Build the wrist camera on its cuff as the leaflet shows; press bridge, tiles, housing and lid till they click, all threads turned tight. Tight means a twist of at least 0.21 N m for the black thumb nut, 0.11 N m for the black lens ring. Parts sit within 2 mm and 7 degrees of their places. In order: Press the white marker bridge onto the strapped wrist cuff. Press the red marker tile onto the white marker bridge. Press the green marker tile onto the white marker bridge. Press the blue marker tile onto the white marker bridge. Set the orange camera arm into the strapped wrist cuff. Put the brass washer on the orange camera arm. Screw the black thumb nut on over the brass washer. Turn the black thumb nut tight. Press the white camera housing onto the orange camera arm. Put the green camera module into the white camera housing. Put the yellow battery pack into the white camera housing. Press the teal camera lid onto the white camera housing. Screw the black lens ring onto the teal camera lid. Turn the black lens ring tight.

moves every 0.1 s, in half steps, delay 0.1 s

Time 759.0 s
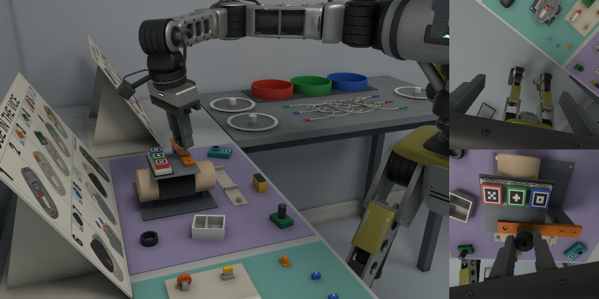C524 R482581444514598511439500579026e505526503 L574517361500600500433500574110e643475346

R500512500
R500514500
R500510500
R500506500
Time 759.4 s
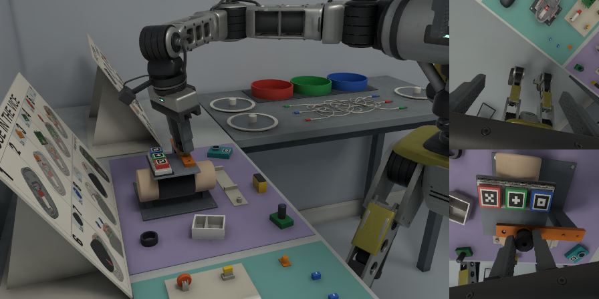C524 R482583444514598511439500579026e505527503 L574517361500600500433500574110e643475346

hold
hold
R499504502500550500500
R499504502500600500500
R499504502500620500500
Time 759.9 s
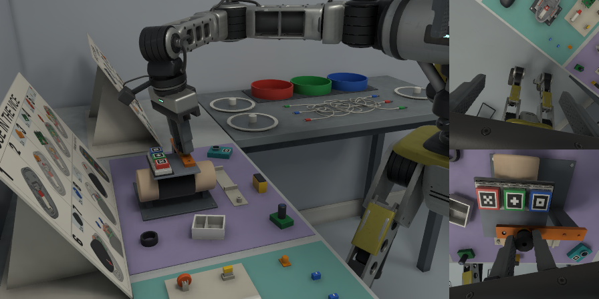C524 R482583444516598507460500592026e506528505 L574517361500600500433500574110e644475346

R500504500500622500500
R500504500500622500500e512494536
R500504500500622500500
R500504500500624500500
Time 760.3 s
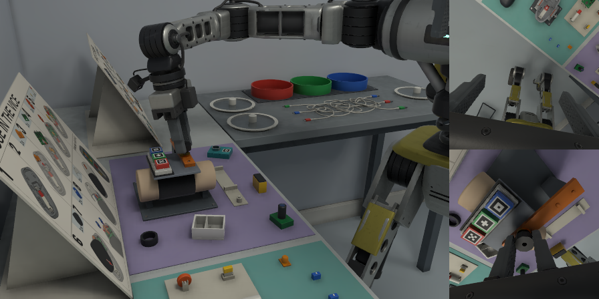C524 R482583444515598492545500589026e509527512 L574517361500600500433500574110e643476346

R500502500500624500500
R500502500500622500500
R500502500500622500500
R500502500500622500500
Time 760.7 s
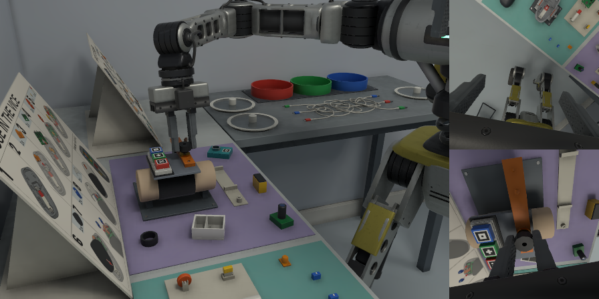C524 R482583444503598483598500520026e512527519 L574517361500600500433500574110e643476346

R500502500500622500500
R500502500500622500500e497494497
R500502500500622500500
R500502500500622500500
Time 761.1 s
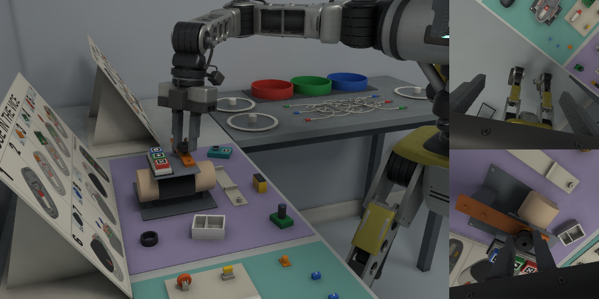C524 R482583444490598486583500444026e512527519 L574516361500600500433500574110e643475346

R500502500500622500500
R498502499500622500500
R498502499498622499500e482496463
R498502499498622499500
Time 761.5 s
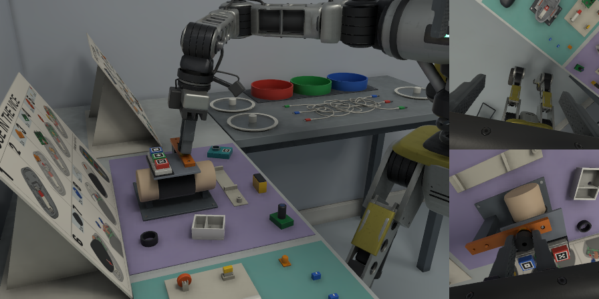C524 R482583444482598499509500400025e510527514 L574517361500600500433500574110e643475346

R498502499500622500500
R498502499500622500500
R498502499498620499500
R498502499500610500500
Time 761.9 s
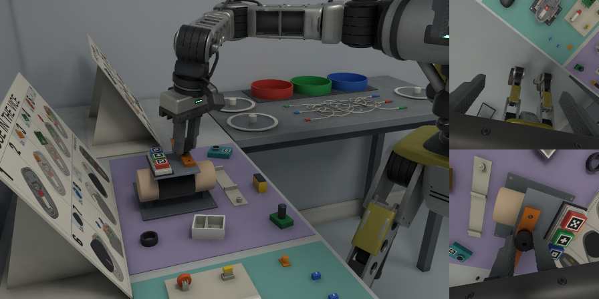C524 R482583444488598513427500431025e507527506 L574516361500600500433500574110e643475346

R498502499500592500500
R498502499499556502500
hold
hold
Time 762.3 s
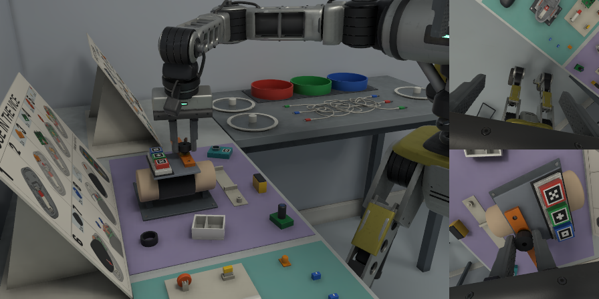C524 R482583444498598518401500490025e505529503 L574517361500600500433500574110e643475346

hold
R498502499500500500510
R498502499500500500509
hold
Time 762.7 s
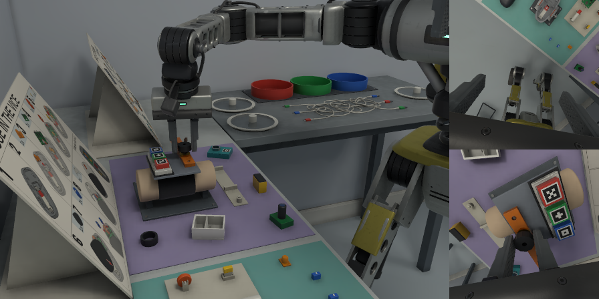C524 R482583444499598518400500491036e505529502 L574517361500600500433500574110e643475346

hold
R500500500497472501500e502492507
R500500500494426498500
R502498501494394498500
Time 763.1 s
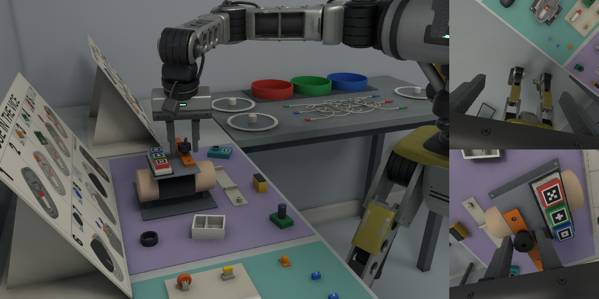C524 R482584444496599516403500476034e506528504 L574516361500600500433500574110e644475346

R501500503495384496500
R500500500496382494500
R500500500496380494500
R500500500498380495500
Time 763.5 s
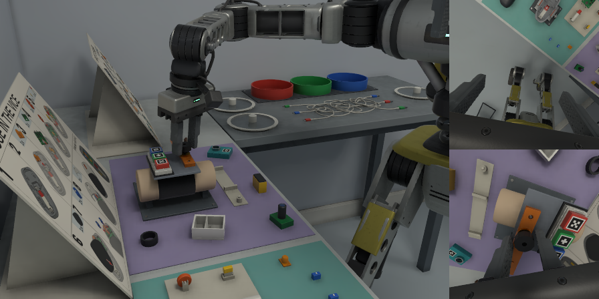C524 R482584444490599506455500411034e508528511 L574517361500600500433500574110e644475346

R500500500498382493500e506494517
R500500500501382492500
R500500500502380494500
R500500500504380495500
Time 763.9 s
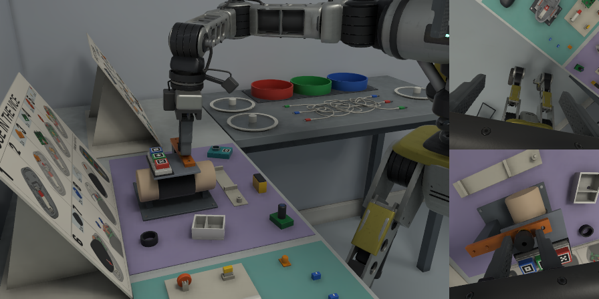C524 R482583444493600498529500404034e509527513 L574517361500600500433500574110e644475346

R500500500504380495500
R500500500506380496500
R500500500507382498500e493494489
R500500500504382500500
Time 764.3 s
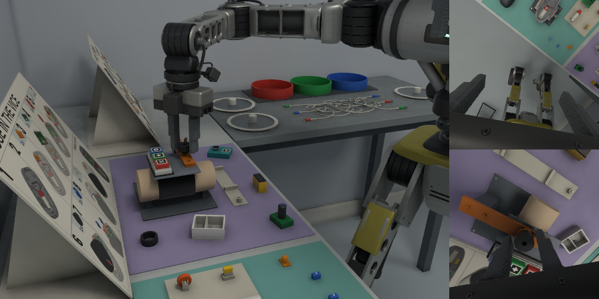C524 R482584444499600498596500473034e509527512 L574517361500600500433500574110e643475346

R500500500502380501500
R500500500502380501500
R500500500502382501500
R500500500500382500500
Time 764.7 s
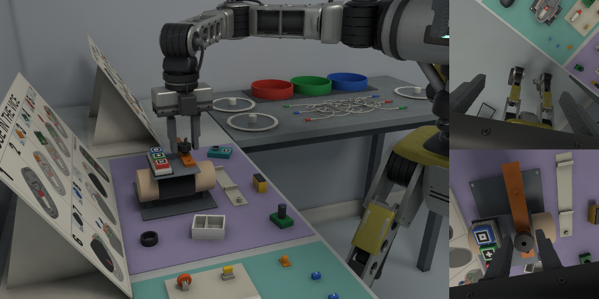C524 R482584444500600500588500547034e508527511 L574516361500600500433500574110e643475346

R500500500500380500500e499494502
R500500500500388500500
R500500500500402500500
R500502500500430500500
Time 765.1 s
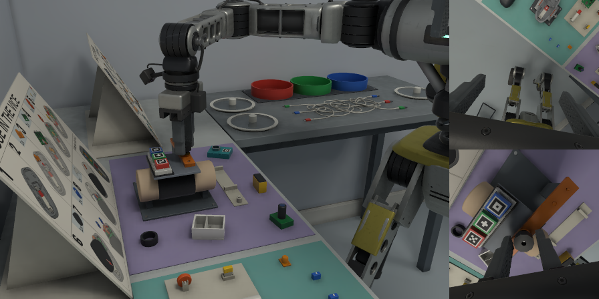C524 R482583444500600500513500599034e508527511 L574516361500600500433500574110e643475346

R500500500500466500500
hold
hold
hold
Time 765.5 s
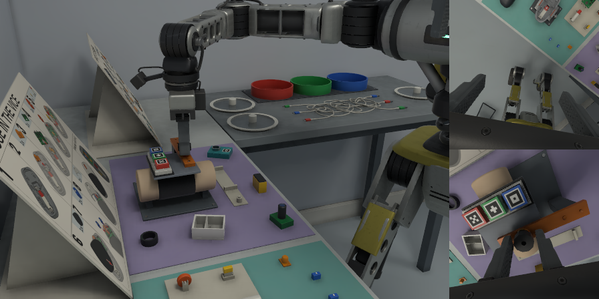C524 R482584444500600500490500600034e508527511 L574517361500600500433500574110e643475346

R500500500500500500466
hold
hold
hold
R500500500500528500500
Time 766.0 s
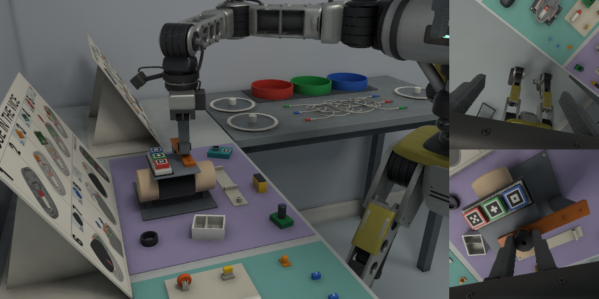C524 R482584444500600500490500599025e508527511 L574517361500600500433500574110e643475346

R500500500500574500500
R500500500500608500500
R500500500500620500500
R500500500500622500500e499494502
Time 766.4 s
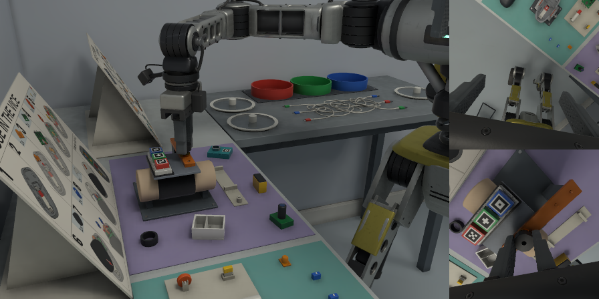C524 R482584444500600500536500593025e508527511 L574517361500600500433500574110e643475346

R500500500500622500500
R500500500500622500500
R500500500500622500500
R500500500500622500500
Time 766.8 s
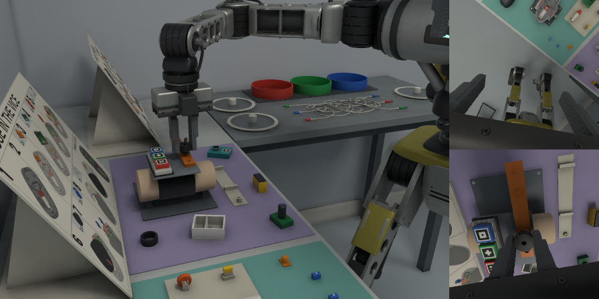C524 R482584444500600500598500519025e508527511 L574517361500600500433500574110e643475346

R500500500500622500500
R500500500500622500500
R500500500500622500500e499494502
R500500500500620500500
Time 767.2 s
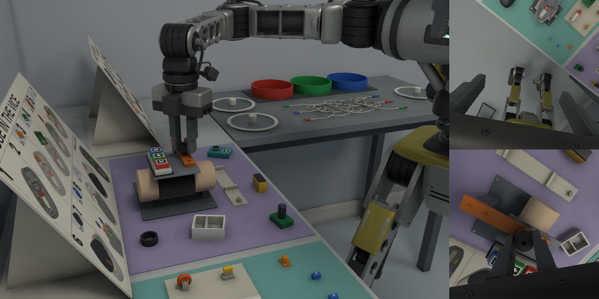C524 R482584444500600500576500435025e508527511 L574517361500600500433500574110e643475346

R500500500500620500500
R500500500500622500500
R500498500500622500500
R500498500500622500500
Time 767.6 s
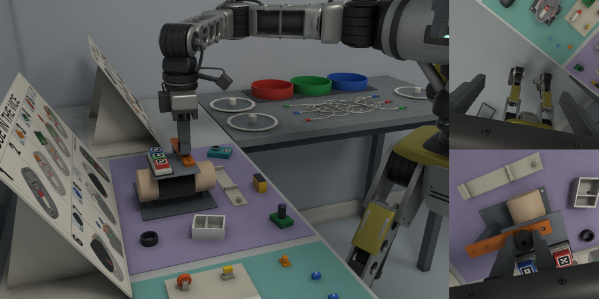C524 R482584444500600500498500400025e508528511 L574517361500600500433500574110e643475346

R500498500500622500500
R500498500500622500500e499492502
R500498500500622500500
R500498500500602500500
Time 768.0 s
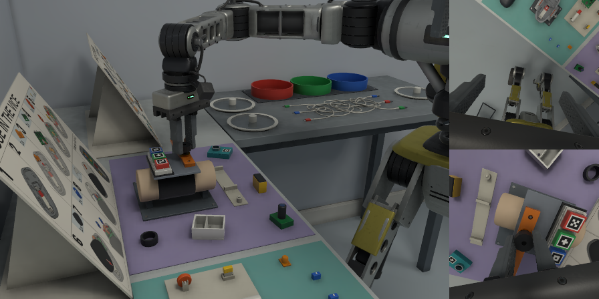C524 R482584444500600500420500440025e508527511 L574516361500600500433500574110e643475346

R500498500500566500500
R500498500500532500500
R500498500500512500500
hold
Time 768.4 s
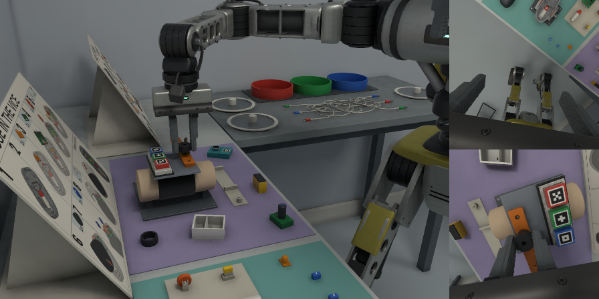C524 R482584444500600500402500478025e508527511 L574517361500600500433500574110e643475346

hold
R500498500500500500510
R500498500500500500509
hold
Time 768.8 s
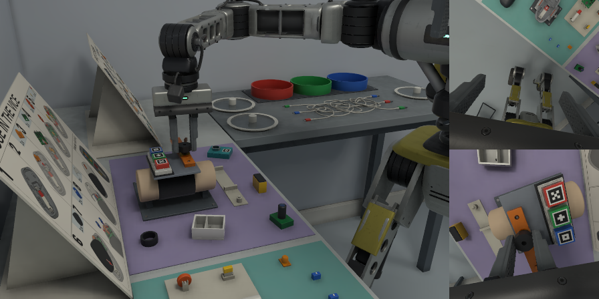C524 R482584444500600500402500479035e508527511 L574517361500600500433500574110e643475346

hold
R500502500500492500500
R500502500500450500500
R500500500500404500500
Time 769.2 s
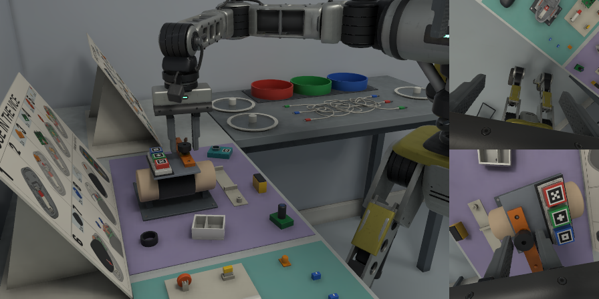C524 R482584444500600500404500472034e508527511 L574517361500600500433500574110e643475346

R500500500500382500500
R500500500500380500500
R500500500500378500500
R500500500500378500500e499492502
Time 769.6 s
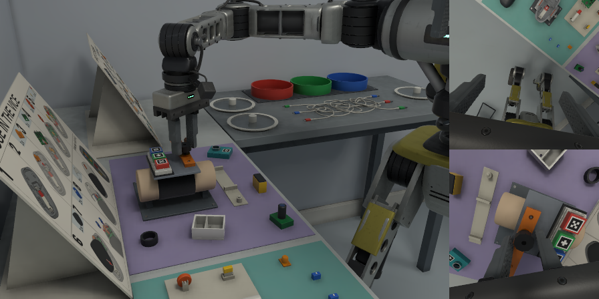C524 R482584444500600500447500415034e508528511 L574517361500600500433500574110e644475346

R500500500500378500500
R500498500499378502500
R500500500500378500500
R500500500500380500500
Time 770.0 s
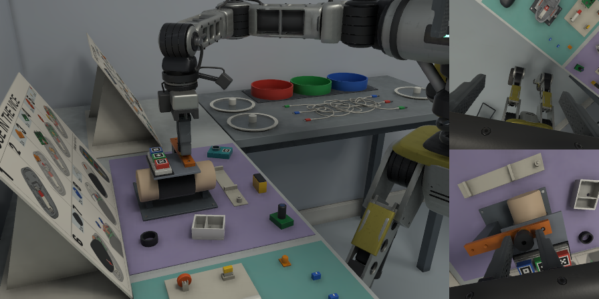C524 R482583444500600500544500410034e508527511 L574517361500600500433500574110e643475346

R500500500500380500500
R500500500500378500500
R500500500500378500500e499494502
R500500500500378500500
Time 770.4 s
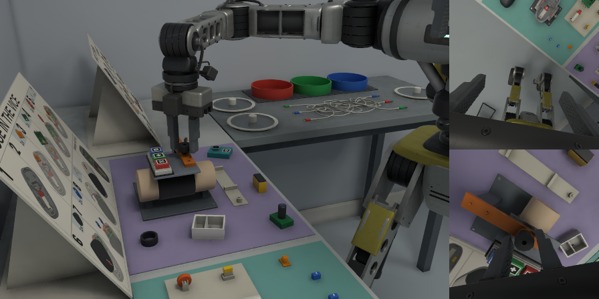C524 R482584444500600500598500479034e508527511 L574517361500600500433500574110e643475346

R500500500500378500500
R500500500500378500500
R500500500500380500500
R500500500500380500500
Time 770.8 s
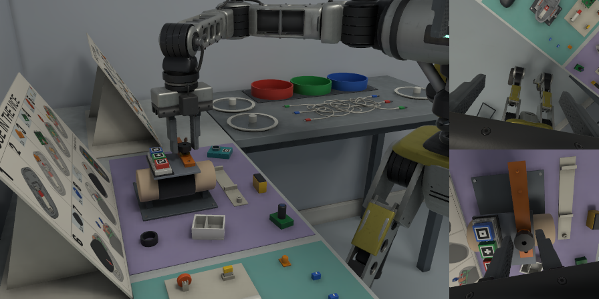C524 R482584444500600500584500554034e508527511 L574517361500600500433500574110e643475346

R500500500500378500500
R500500500500382500500e499494502
R500500500500402500500
R500500500500430500500
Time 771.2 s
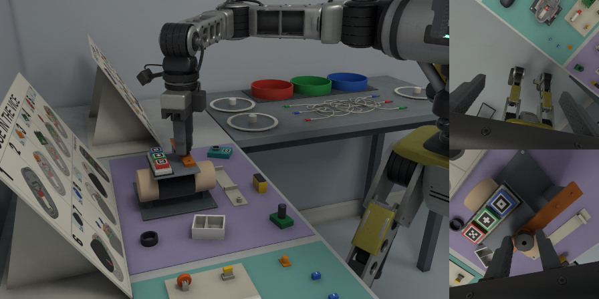C524 R482584444500600500512500599034e508527511 L574517361500600500433500574110e643475346

R500502500500462500500
R500500500
hold
hold
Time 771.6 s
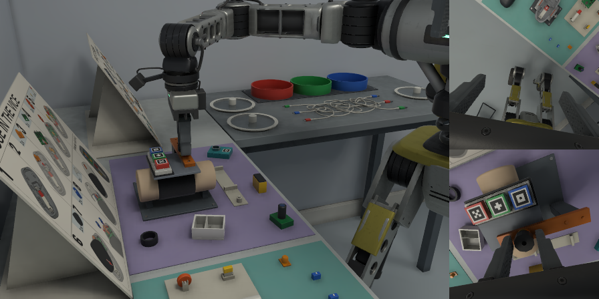C524 R482584444500600500478500598034e508527511 L574517361500600500433500574110e643475346

R500500500500500500466
hold
hold
hold
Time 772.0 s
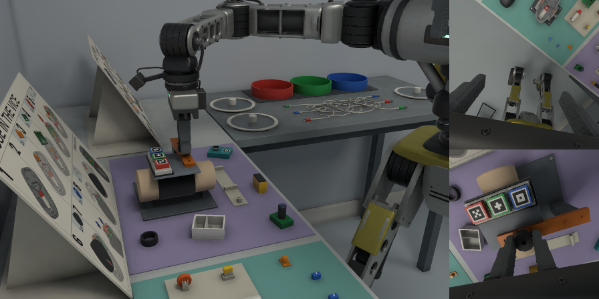C524 R482584444500600500478500598025e508527511 L574517361500600500433500574110e643475346

R500500500500508500500
R500500500500550500500
R500500500500594500500
R500500500500616500500
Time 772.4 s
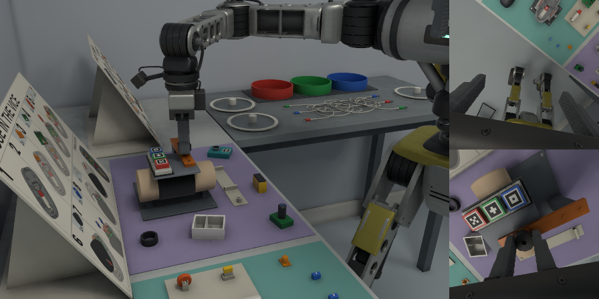C524 R482584444500600500503500600025e508527511 L574517361500600500433500574110e643475346

R500500500500620500500
R500500500500620500500e498494499
R500500500500620500500
R500500500500622500500
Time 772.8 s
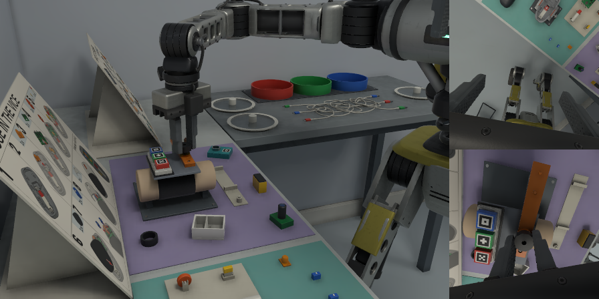C524 R482584444500600500585500552025e508527511 L574517361500600500433500574110e643475346

R500500500500622500500
R500500500498620499500
R500500500498620499500
R500500500500622500500
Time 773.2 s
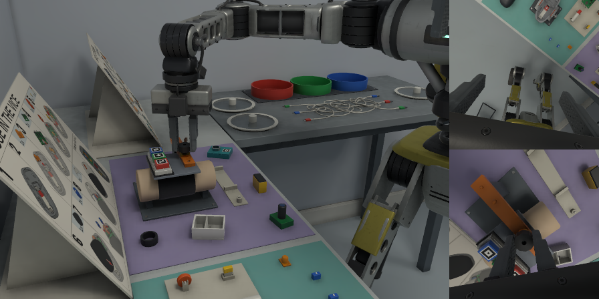C524 R482584444500600500594500467025e508528511 L574517361500600500433500574110e643475346

R500500500500622500500e498492499
R500500500500620500500
R500500500500620500500
R500500500500622500500
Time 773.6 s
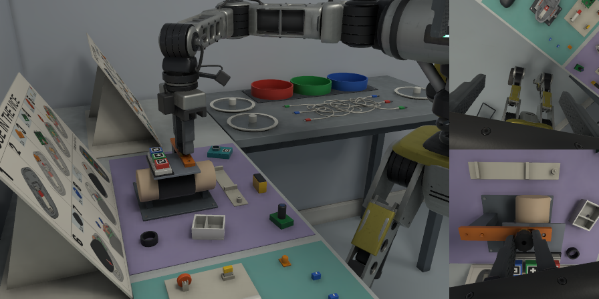C524 R482584444500600500544500410025e508527511 L574517361500600500433500574110e643475346

R500500500500622500500
R500500500499620502500
R500500500499620502500
R500500500500622500500
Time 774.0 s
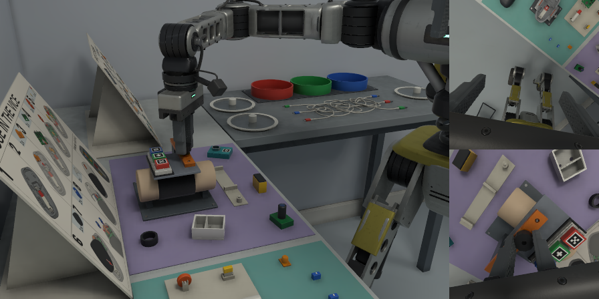C524 R482584444500600500448500415025e508528511 L574517361500600500433500574110e643475346

R500500500500622500500e499494502
R500498500499620502500
R500498500499614502500
R500498500500580500500
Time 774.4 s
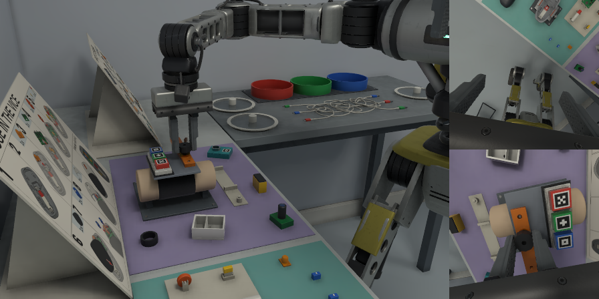C524 R482584444500600500403500476025e508527511 L574517361500600500433500574110e644475346

R500498500500540500500
R500498500500514500500
hold
hold
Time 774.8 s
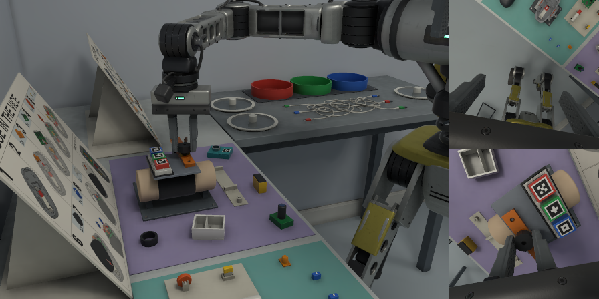C524 R482584444500600500400500504025e508527511 L574517361500600500433500574110e643475346

R500498500500500500510
R500498500500500500509
hold
hold
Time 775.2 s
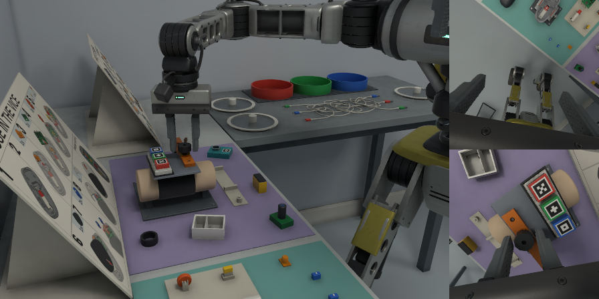C524 R482583444500600500400500504034e508527511 L574517361500600500433500574110e643475346

R500502500500492500500
R500502500500450500500
R500500500500406500500
R500500500500384500500
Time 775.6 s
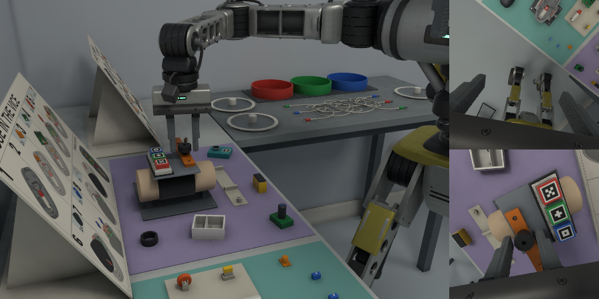C524 R482584444500600500405500469034e508528511 L574517361500600500433500574110e643475346

R500500500499378502500
R500500500499378502500e499492502
R500500500500378500500
R500500500500378500500
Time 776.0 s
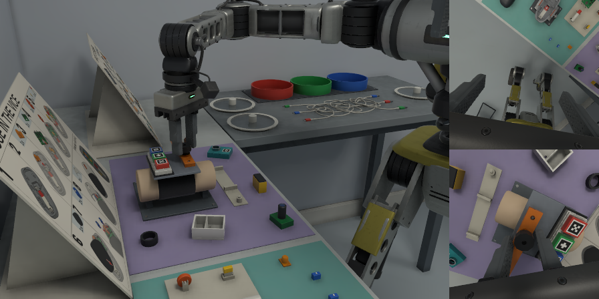C524 R482584444500600500454500411034e508527511 L574516361500600500433500574110e643475346

R500500500500378500500
R500500500500378500500
R500500500500378500500
R500500500500380500500
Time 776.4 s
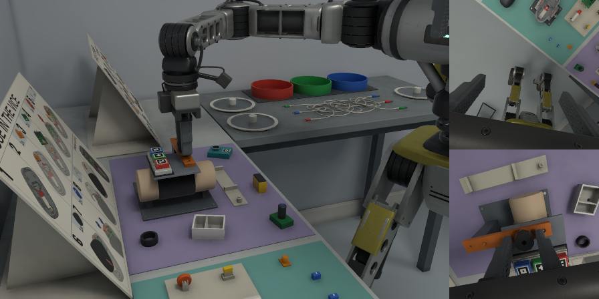C524 R482584444500600500551500414034e508528511 L574517361500600500433500574110e643475346

R500500500499380502500e498492499
R500500500500378500500
R500498500500378500500
R500500500500378500500
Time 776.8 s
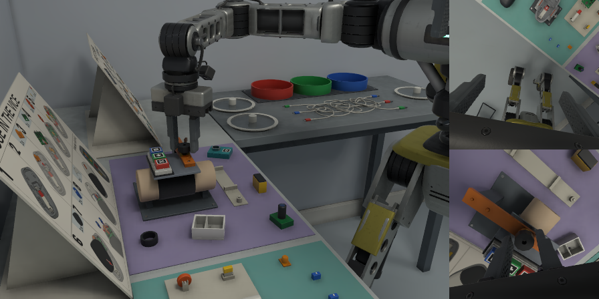C524 R482584444500600500599500486034e508527511 L574517361500600500433500574110e644475346

R500500500500378500500
R500500500500378500500
R500500500500380500500
R500500500500380500500
